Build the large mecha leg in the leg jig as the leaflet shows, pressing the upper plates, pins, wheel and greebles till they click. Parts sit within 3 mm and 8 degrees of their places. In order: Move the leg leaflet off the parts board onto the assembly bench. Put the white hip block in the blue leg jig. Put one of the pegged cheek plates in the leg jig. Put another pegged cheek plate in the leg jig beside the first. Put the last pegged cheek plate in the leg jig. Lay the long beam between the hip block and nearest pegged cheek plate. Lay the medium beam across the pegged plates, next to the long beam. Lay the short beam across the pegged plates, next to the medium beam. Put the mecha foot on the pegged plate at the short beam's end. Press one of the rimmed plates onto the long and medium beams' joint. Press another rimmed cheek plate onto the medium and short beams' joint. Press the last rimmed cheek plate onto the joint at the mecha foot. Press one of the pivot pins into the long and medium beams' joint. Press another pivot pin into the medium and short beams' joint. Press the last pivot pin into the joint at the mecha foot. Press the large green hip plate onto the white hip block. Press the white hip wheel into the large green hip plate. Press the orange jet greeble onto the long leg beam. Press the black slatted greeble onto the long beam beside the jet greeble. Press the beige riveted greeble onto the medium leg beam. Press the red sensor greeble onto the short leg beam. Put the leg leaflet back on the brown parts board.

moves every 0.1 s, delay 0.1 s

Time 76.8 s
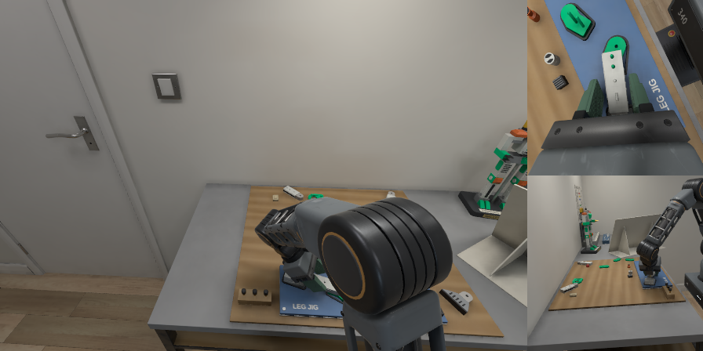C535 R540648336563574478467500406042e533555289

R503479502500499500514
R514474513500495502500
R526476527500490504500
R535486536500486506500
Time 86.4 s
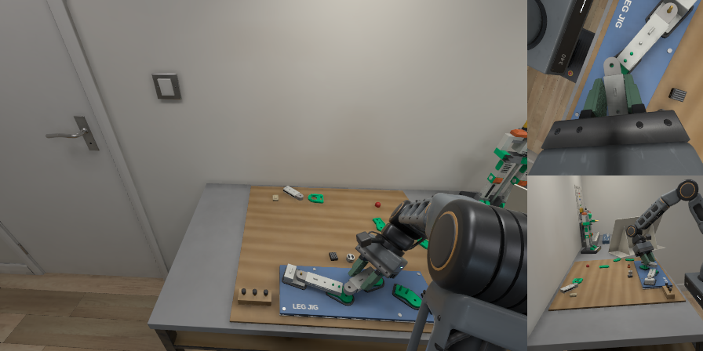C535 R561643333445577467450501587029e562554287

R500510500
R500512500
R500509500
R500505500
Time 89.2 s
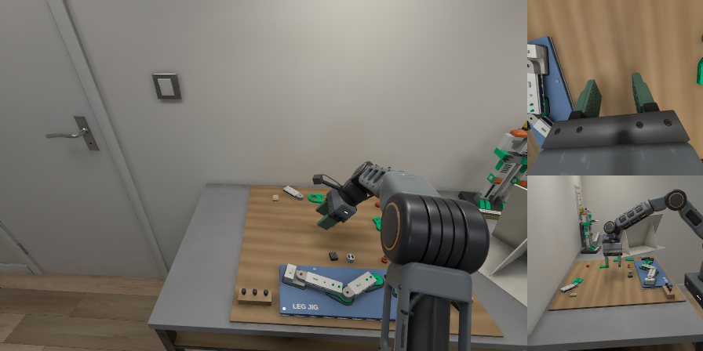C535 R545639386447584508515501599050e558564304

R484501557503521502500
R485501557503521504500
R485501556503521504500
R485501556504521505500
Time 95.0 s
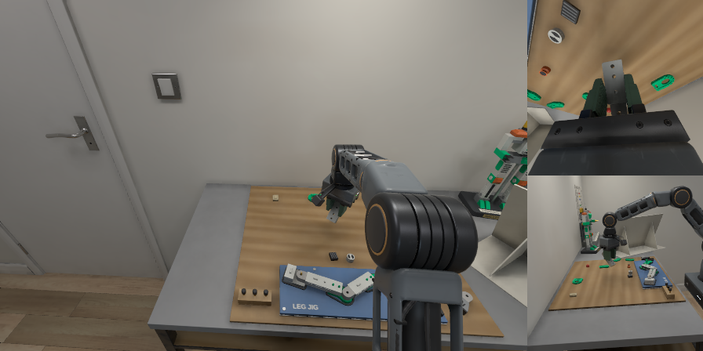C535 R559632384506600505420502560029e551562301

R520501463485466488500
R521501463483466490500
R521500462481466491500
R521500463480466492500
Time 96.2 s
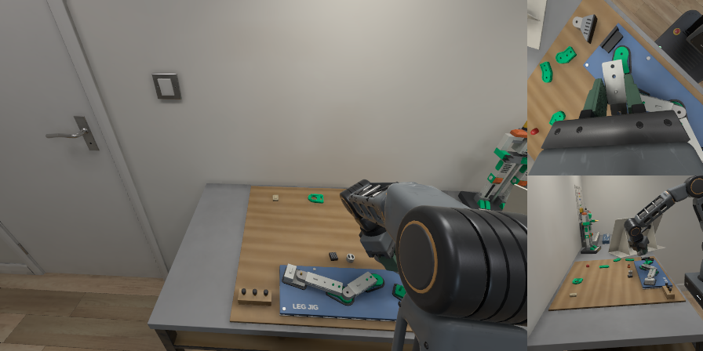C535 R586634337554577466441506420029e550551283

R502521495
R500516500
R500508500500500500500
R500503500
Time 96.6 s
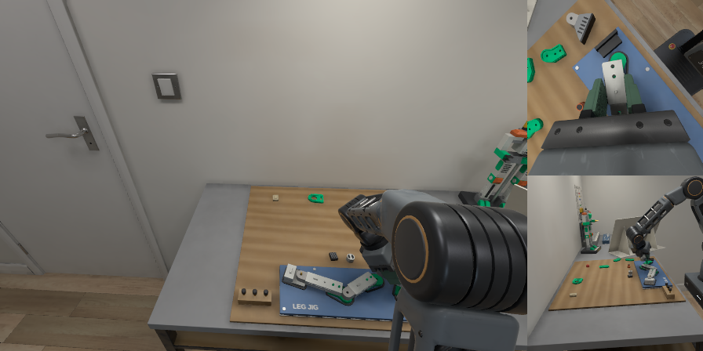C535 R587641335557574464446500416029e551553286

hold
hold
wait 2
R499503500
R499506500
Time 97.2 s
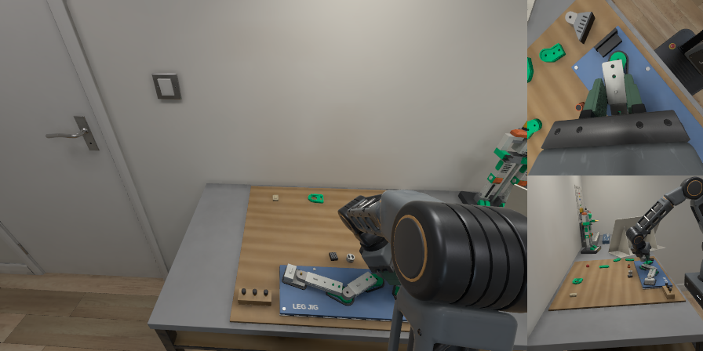C535 R587641335556574464446500416029e551553287

R500508500500500501500
R500509500
R500511500
R500512500
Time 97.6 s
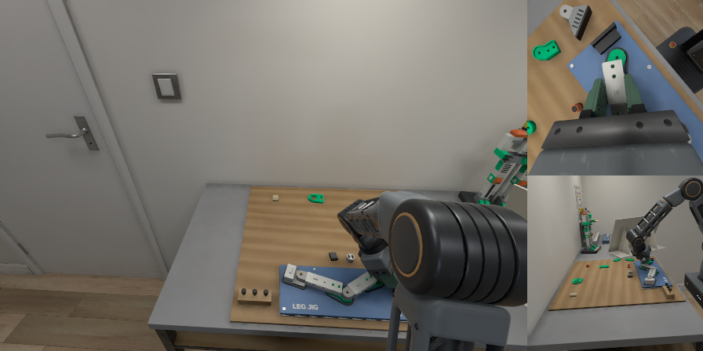C535 R587645335556575464446500416029e551554288

R500509500
R500505500
hold
hold
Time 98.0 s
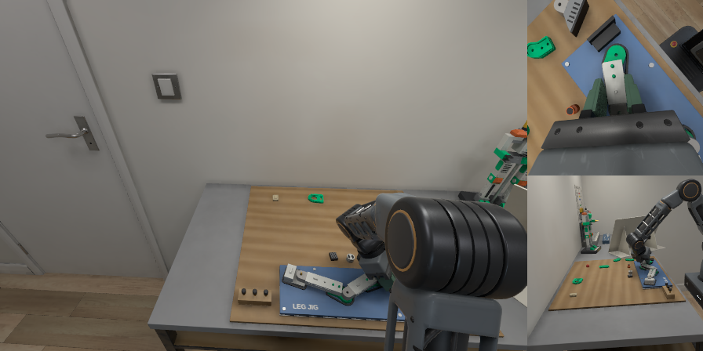C535 R587648335556574464446500416029e552555291

R500501500500500500513
hold
hold
hold
hold
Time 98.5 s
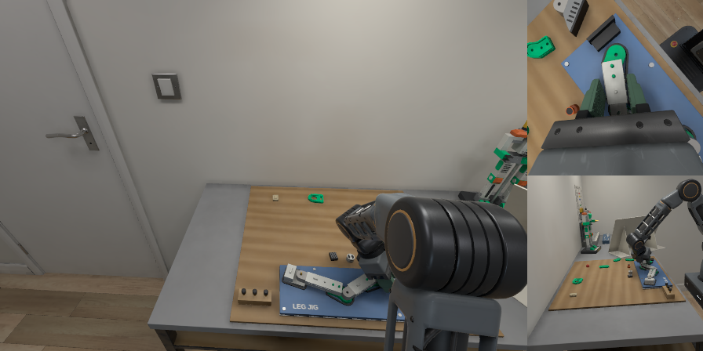C535 R587649335556574464446500416041e552555291

hold
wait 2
R500490500
R502480500500499502540
R512474498499493509540
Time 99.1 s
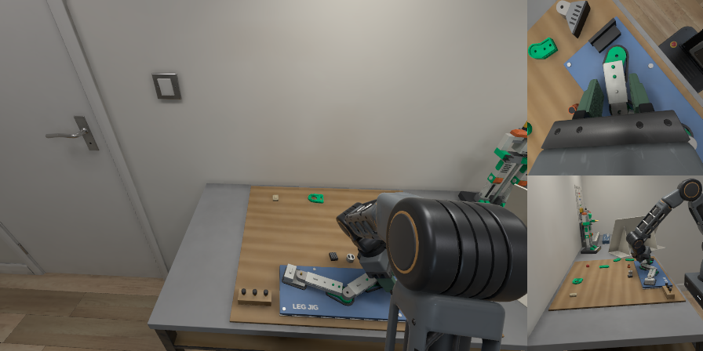C535 R587647335556574464446500416042e551554290

R524475495498486517540
R534485493498480523540
R539497493499475525540
R541503493501472525540
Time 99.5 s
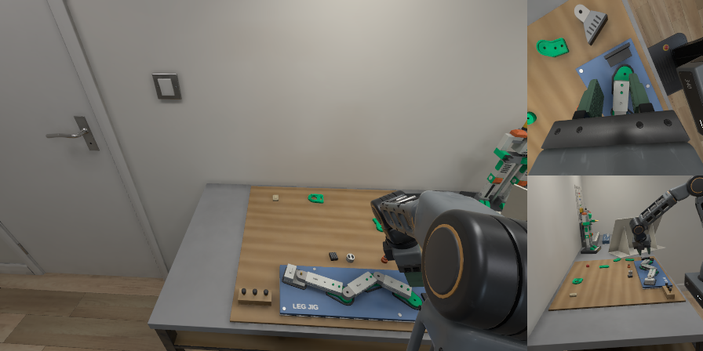C535 R598638333540588473470485406042e555550279

R539503493503472524539
R539502493505471523500
R538504493507471521500
R532512494507475516500
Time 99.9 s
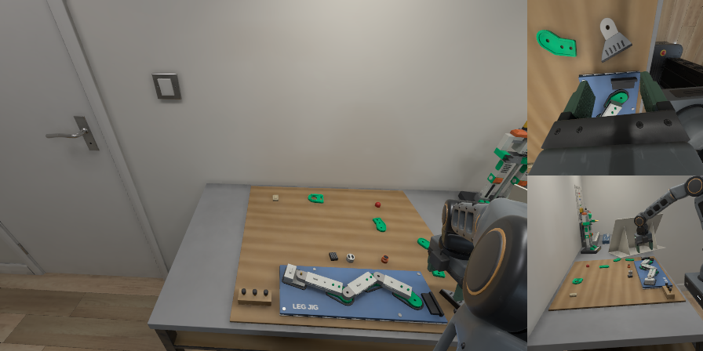C535 R615639330513599491517489402076e562550276

R524520495506480512500
R513522498504489506500
R504521499
R499515500500499500500
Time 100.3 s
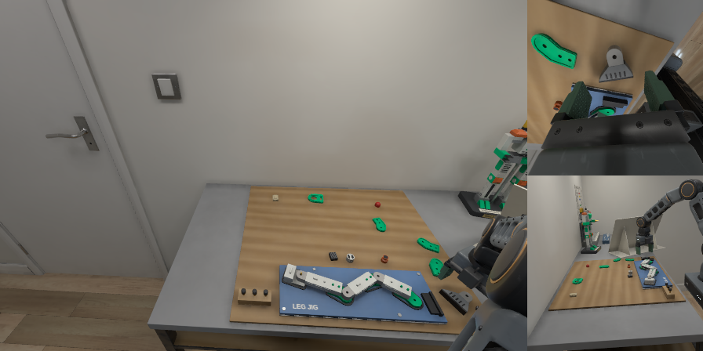C535 R624647329499600500540501408084e572554278

R499509500
hold
hold
hold
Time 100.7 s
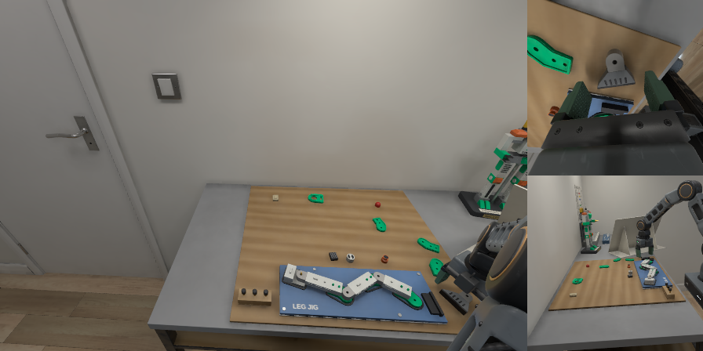C535 R624651329499600500541500409084e574555280

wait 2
R500504499
R500509499500501500500
R500512500
R499512500
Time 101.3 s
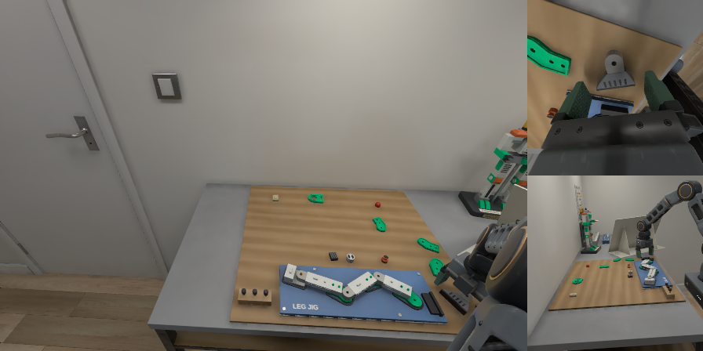C535 R624652329499600500540500409084e574555280

R499508500
hold
hold
R500499500500500500460
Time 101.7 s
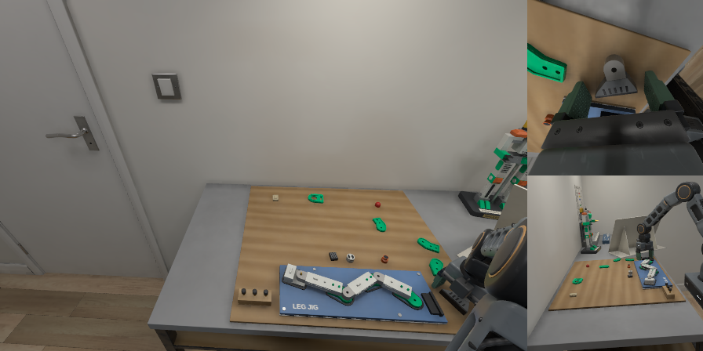C535 R624656329499600500540500408084e575556281

R500500500500500500460
R500500500500500500460
hold
R500500500500500500460
R500500500500500500460
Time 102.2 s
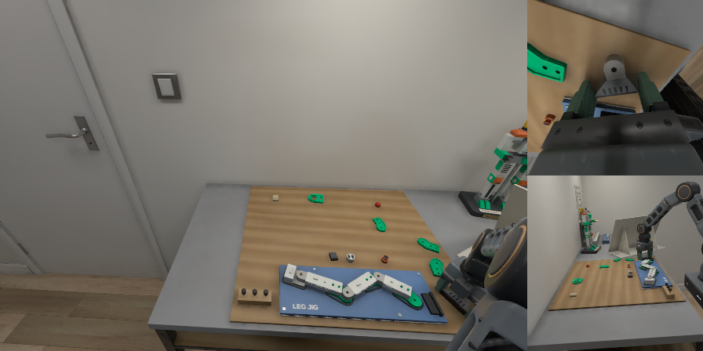C535 R624656329499600500540500408064e575556281

R500500500500500500490
R500500500500500500490
R500500500500500500490
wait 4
R500490500
R500478500500501500500
R499465499500505500500
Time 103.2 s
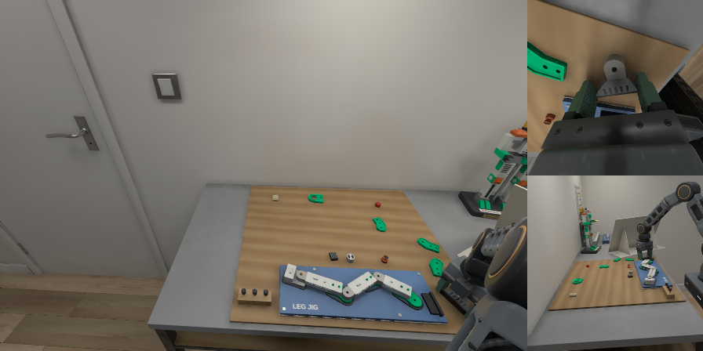C535 R624654329499600500540500408063e575556281

R498459499500512500500
R496470499500523500500
R494489499499533500500
R493499500499537500500
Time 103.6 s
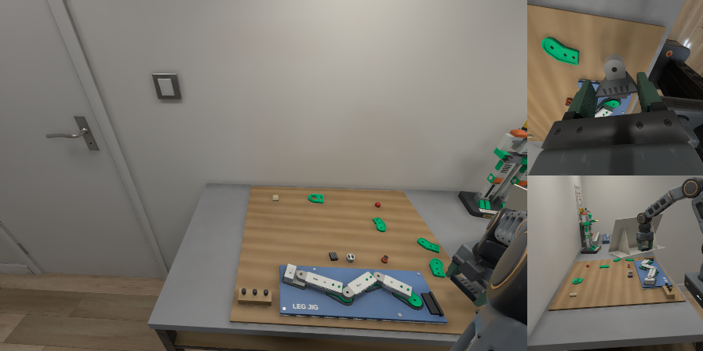C535 R623640329499600500521500402063e569552276

R493500499500538500500
R493500499500538500500
R493501499500537500500
R493501499500538500500
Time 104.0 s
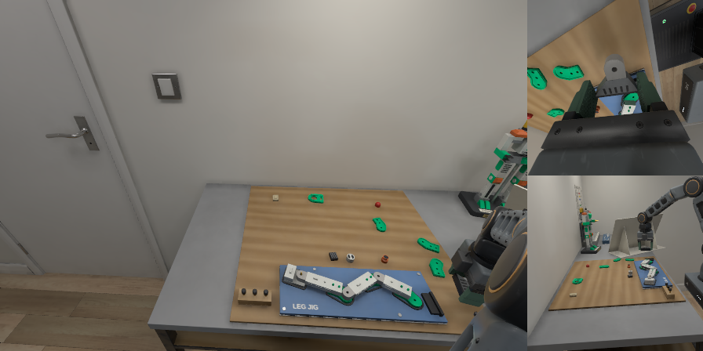C535 R620639328499600500464499407063e567551274

R493500499500538500500
R493500499500537500500
R493500499500537500500
R493501499500538500500
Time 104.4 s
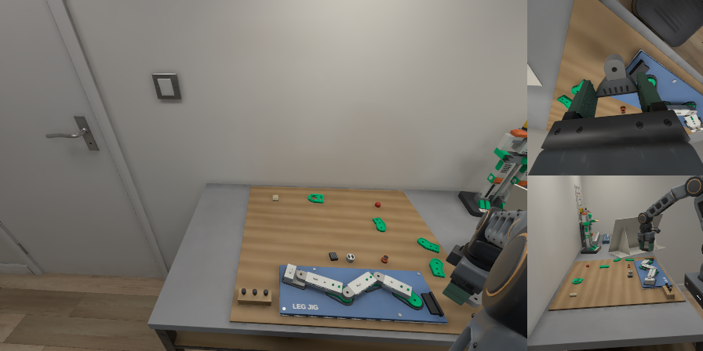C535 R617640327499600500419499441063e566550273

R493501499500538500500
R493500499500538500500
R493500499500538500500
R493500499500538500500
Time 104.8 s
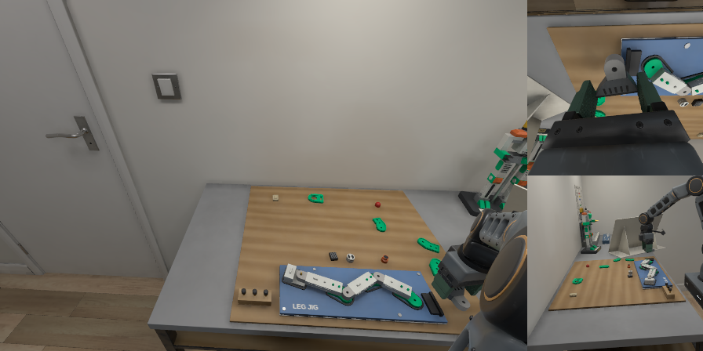C535 R614640327499600500400499495063e564550272

R493500498500538500500
R493500498500538500500
R493501499500538500500
R493501499500537500500
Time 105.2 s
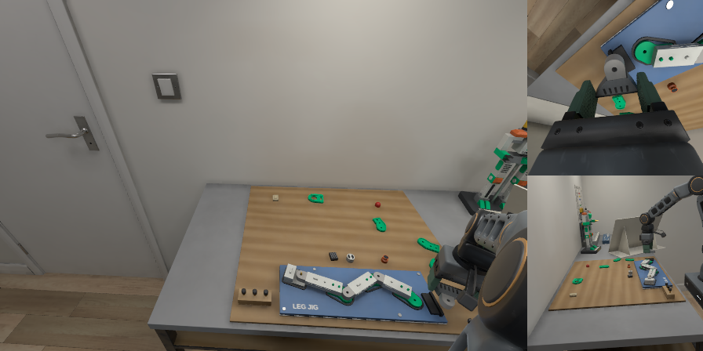C535 R611640326499600499411500545063e562549271

R493500499500538500500
R493500499500537500500
R494500499500536500500
R495501499500533500500
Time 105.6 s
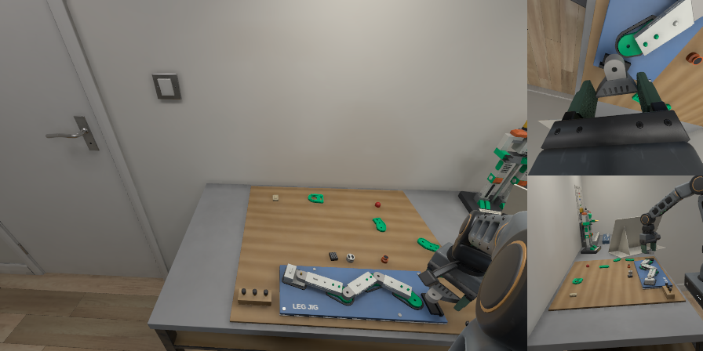C535 R607640326499600499456500590063e561548270

R495503499500528500500
R496507500500521500500
R497510500500515500500
R498509500500509500500
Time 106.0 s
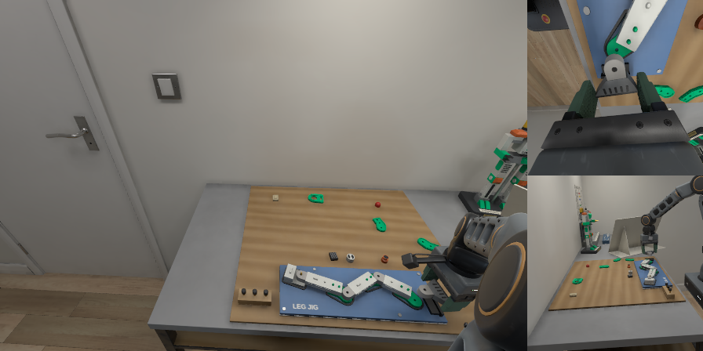C535 R605642325499600499497501600063e560548270

R499506500
hold
R500501500
hold
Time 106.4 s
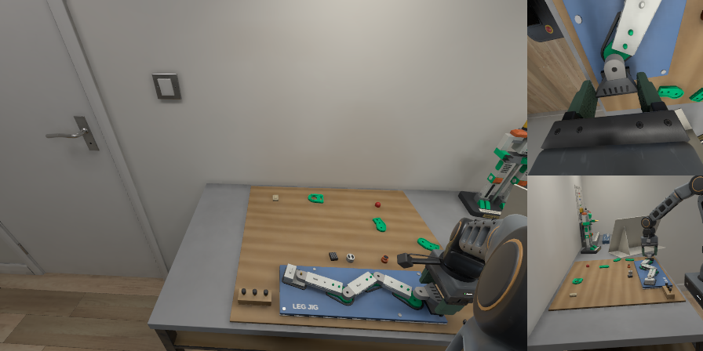C535 R605645325499600499505501600063e561549271

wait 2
R500503499
R500507499
R500510500
R500511500
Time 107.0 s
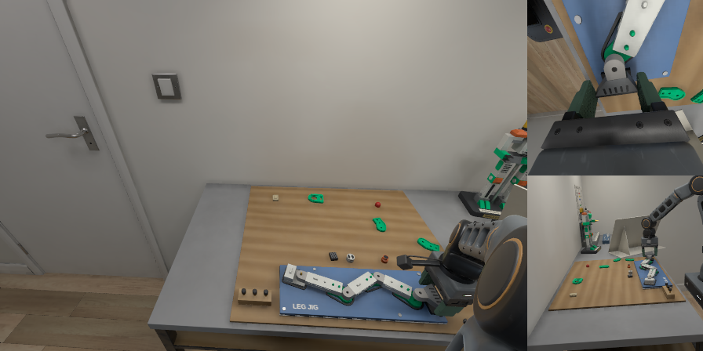C535 R605646325499600499505501600063e561549271

R500509500
R500506500
R500503500
hold
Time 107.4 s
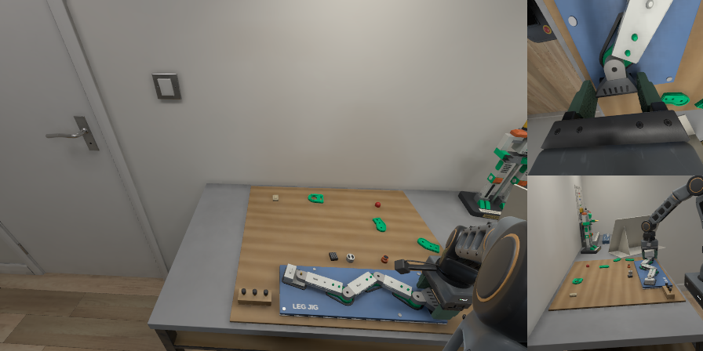C535 R605650325499600499505501600063e563550273

hold
R500500500501500500513
hold
hold
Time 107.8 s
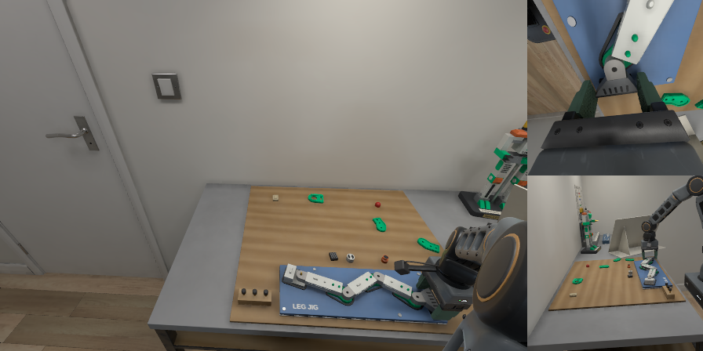C535 R605651325499600500505500600063e563550273

hold
hold
hold
R500491500
R500482503500498500473
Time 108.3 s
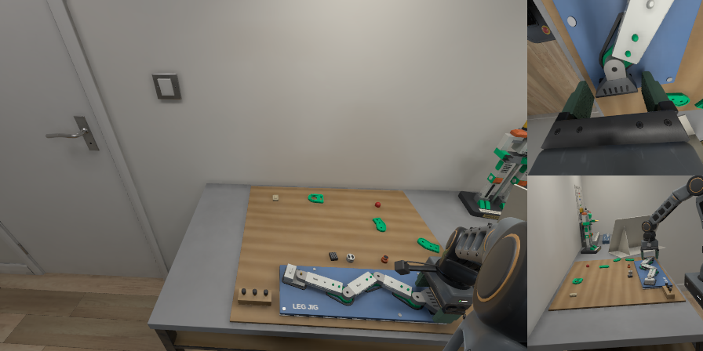C535 R605650325499600500505500600076e563549273

R499478519500488500500
R499480537499475500500
R499489549499467500500
R499497554500464500500
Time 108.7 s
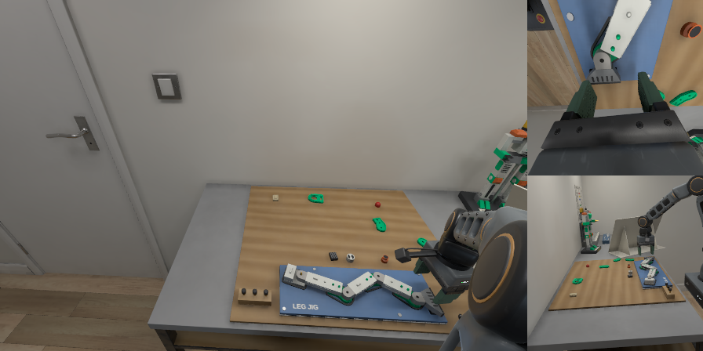C535 R604643331499600500492500600066e562550274

R499501555500464500500
R499502555501463500500
R499502555501463500500
R499502555500463500500
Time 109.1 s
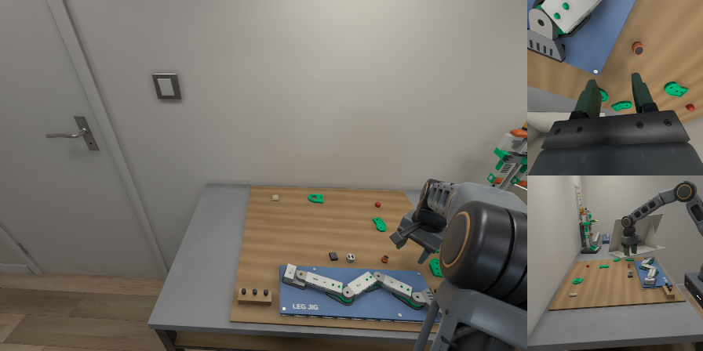C535 R604641357500600499436500576049e567557290

R499502555500462500500
R499502554501463500500
R499502553501464500500
R499503551500466500500
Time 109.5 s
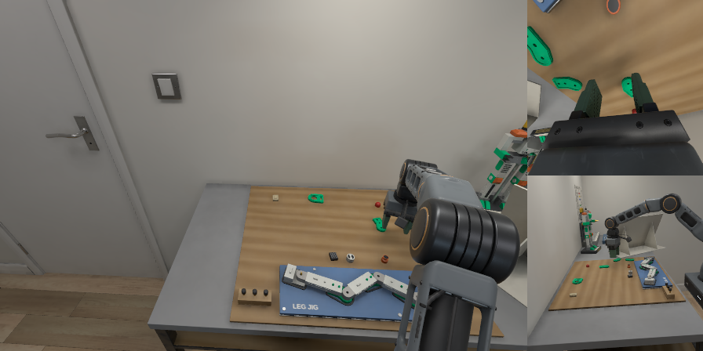C535 R603642381500600499404500530049e570571307

R499510543501472500500
R500518533501478500500
R501522519501487500500
R501522507500495500500
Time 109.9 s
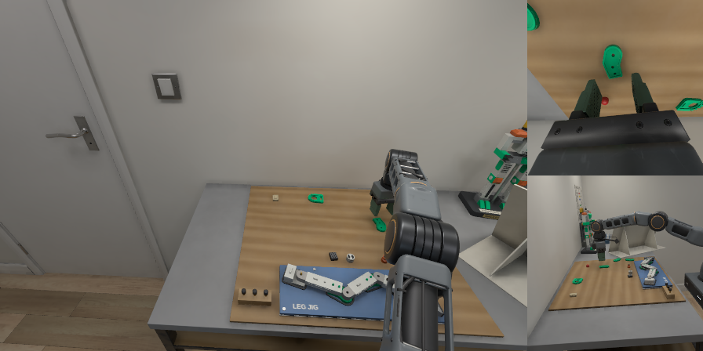C535 R602645399499600499401499490049e573593321

R501514501
R500508500
R500504500
hold
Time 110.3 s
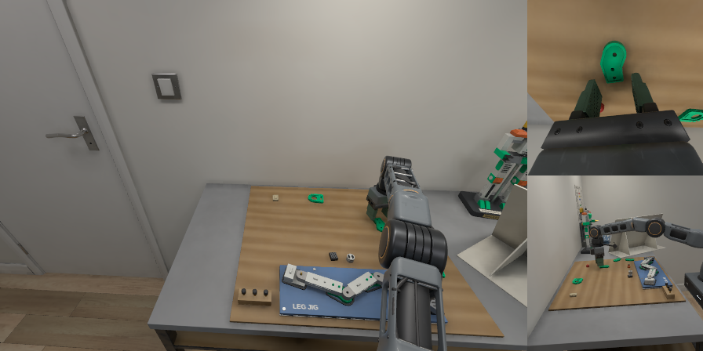C535 R602653402499600499402499482049e573597323

hold
hold
hold
R501504499
R501508499
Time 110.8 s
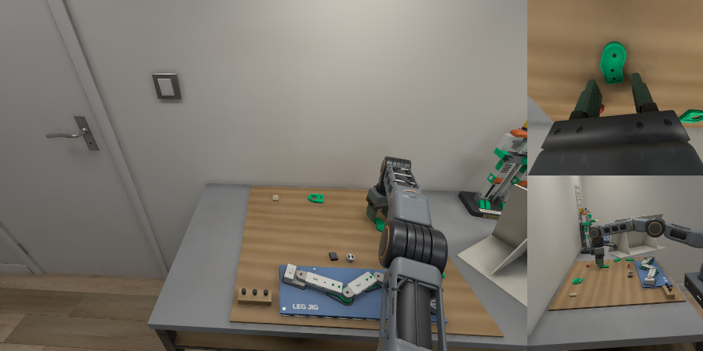C535 R602653402499600499402499482049e573598323

R501510500
R500510500501501500500
R500507500
R500502500500500500500
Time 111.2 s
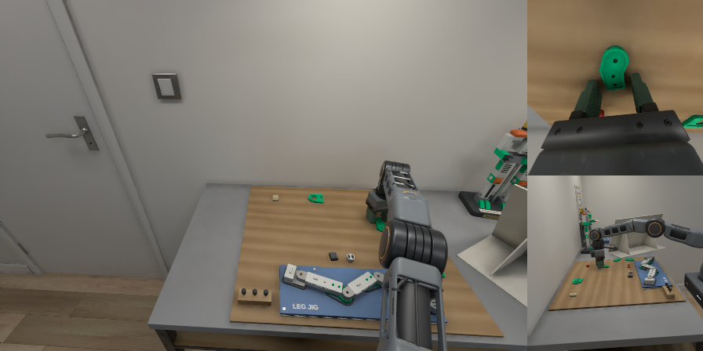C535 R602656402499600499402499482049e573598323

hold
R500500500500500500460
R500500500500500500460
R500500500500500500460
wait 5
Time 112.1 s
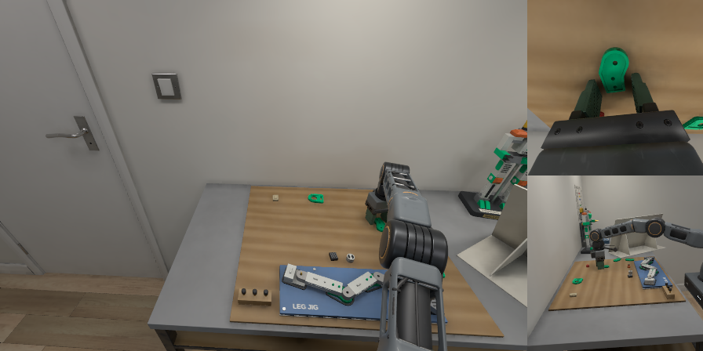C535 R602658402499600500402499482049e573598323

R500500500500500500460
R500500500500500500463
hold
hold
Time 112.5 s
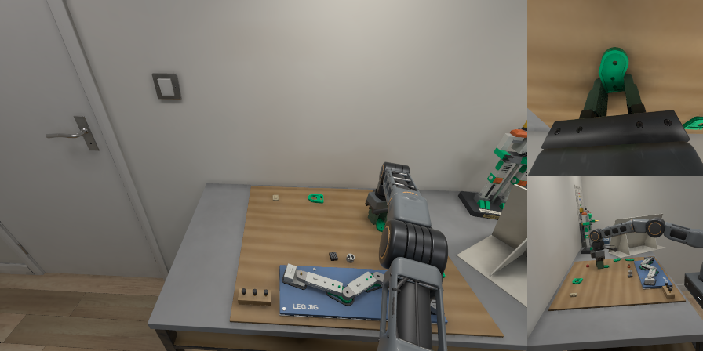C535 R602658402499600500402499482028e573598323

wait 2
R500491500
R500480499
R496466496500498500500
R492460491500496500500
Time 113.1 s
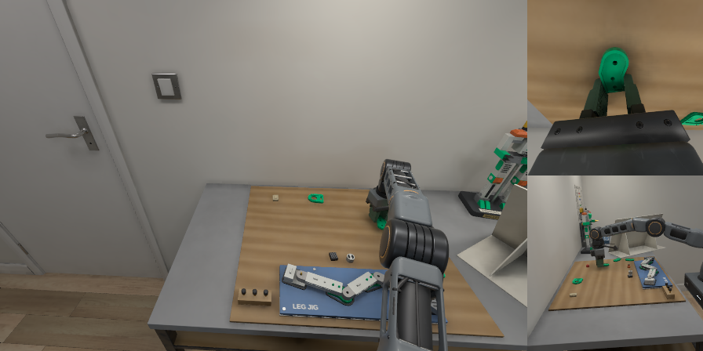C535 R602653402499600500402499482028e573596323

R484471481500492500500
R477487473499488500500
R472495468499485500500
R468498463500483500500
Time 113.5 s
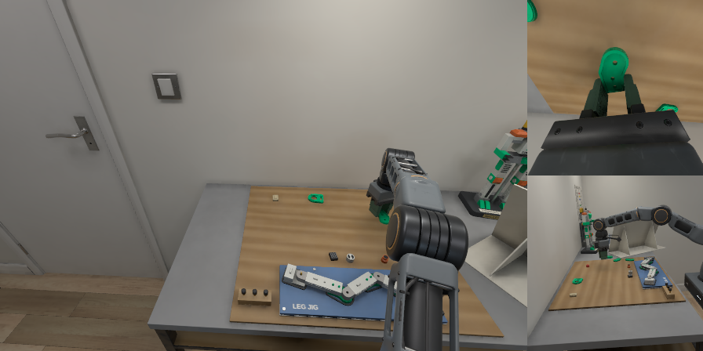C535 R596642394500600500404500471028e569580315

R465500459500482500500
R463501457499481501500
R464501458499481501500
R464501458499481500500
